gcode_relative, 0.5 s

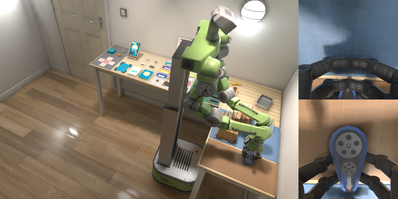R 479 -186 27, 0 0 -100, -100 5 0, 43, tips 18 -28 146, 18 31 146, -18 23 146, -18 -21 146. L 483 -105 19, -1 -17 -99, 100 -6 0, 0, tips 18 9 130, 18 -4 130, -18 -7 130, -18 6 130. Base. Camera 115 -1233 1301, -25 69 -68, 93 37 3

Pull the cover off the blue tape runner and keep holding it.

T1 G91 G1 X0.1 Y0.1 Z-3.1 A0.0 B0.0 C0.0 S28.1
T2 G91 G1 X-1.2 Y-5.4 Z-9.0 A0.0 B0.0 C0.0 S0.4
T2 M100 (middle) 0.0 1.0 0.0
